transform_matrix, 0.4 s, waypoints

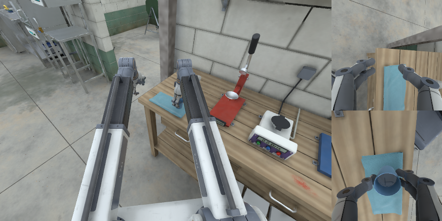R 651 -153 73, 0 1 -100, -70 71 1, 40, tips 0 -29 145, 12 27 146, -12 29 147. L 752 86 128, 47 -8 -88, 63 -66 40, 50, tips 0 34 145, 12 -33 146, -12 -33 147. Camera 42 -8 654, 69 -7 -72, -10 -100 0
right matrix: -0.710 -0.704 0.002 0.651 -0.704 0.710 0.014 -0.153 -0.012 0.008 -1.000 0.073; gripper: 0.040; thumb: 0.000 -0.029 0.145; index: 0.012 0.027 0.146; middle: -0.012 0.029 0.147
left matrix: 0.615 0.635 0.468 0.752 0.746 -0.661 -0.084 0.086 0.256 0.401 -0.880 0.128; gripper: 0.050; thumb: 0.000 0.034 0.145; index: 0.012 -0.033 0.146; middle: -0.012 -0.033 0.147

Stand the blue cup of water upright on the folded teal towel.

right matrix: -0.710 -0.704 0.007 0.708 -0.704 0.710 0.017 -0.111 -0.017 0.007 -1.000 0.056; gripper: 0.025; thumb: 0.000 -0.020 0.143; index: 0.012 0.021 0.145; middle: -0.012 0.021 0.145
